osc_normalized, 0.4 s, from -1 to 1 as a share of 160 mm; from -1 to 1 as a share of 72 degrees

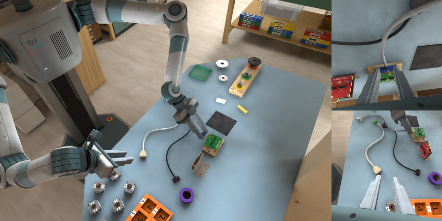R 657 -96 163, 4 61 -79, 100 -7 0, 28. L 777 244 42, 65 8 -75, -11 99 0, 31. Camera 1042 -252 887, -45 45 -77, 75 66 -5

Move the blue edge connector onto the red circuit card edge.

[0.006, 0.001, -0.003, 0.000, 0.000, 0.000, 0.56, -0.057, -0.048, 0.382, -0.101, -0.017, 0.119, 0.98]
